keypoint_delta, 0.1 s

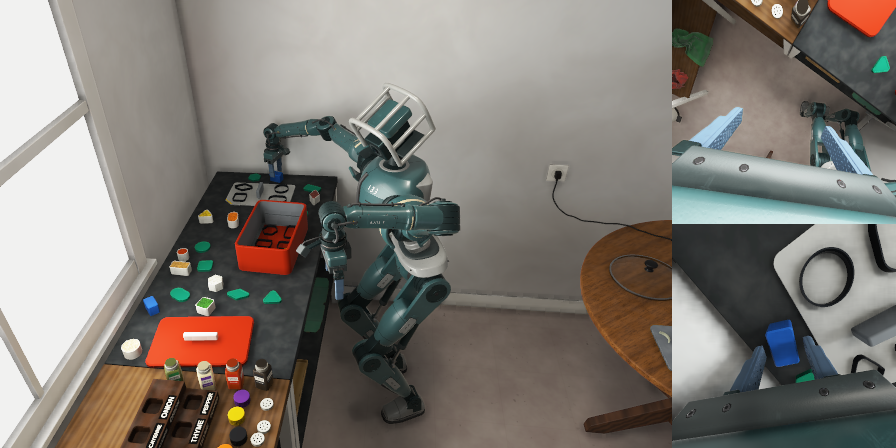R -314 1303 2257, 0 100 -1, -44 0 -90, 53. L -27 983 1115, 0 100 0, -22 0 98, 110. Base. Camera 1351, -1 58 81, 100 2 0

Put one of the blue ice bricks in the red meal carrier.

R501512499481500466516501538 L500500500 B500500500
